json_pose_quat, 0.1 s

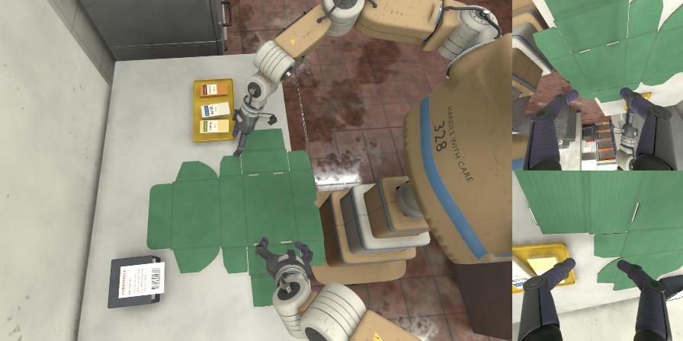R 580 -201 74, 34 19 -92, 0 98 21, 65, tips 0 -43 146, 0 38 147. L 477 131 163, -4 -53 -85, 98 -19 7, 64, tips 0 43 146, 0 -38 147. Base. Camera 554 218 867, -4 -38 -93, -100 8 1
{"right": {"position": [0.580, -0.201, 0.074], "rotation": [0.173, 0.020, 0.979, 0.102], "gripper": 0.065, "thumb": [0.000, -0.043, 0.146], "index": [0.000, 0.038, 0.147]}, "left": {"position": [0.477, 0.131, 0.163], "rotation": [0.203, 0.748, 0.602, -0.190], "gripper": 0.064, "thumb": [0.000, 0.043, 0.146], "index": [0.000, -0.038, 0.147]}, "base": [0.000, 0.000, 0.000]}

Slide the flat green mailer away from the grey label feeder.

{"right": {"position": [0.580, -0.201, 0.068], "gripper": 0.056, "thumb": [0.000, -0.038, 0.146], "index": [0.000, 0.032, 0.146]}, "left": {"position": [0.503, 0.155, 0.126], "rotation": [0.237, 0.641, 0.697, -0.217], "gripper": 0.055, "thumb": [0.000, 0.038, 0.146], "index": [0.000, -0.033, 0.146]}}
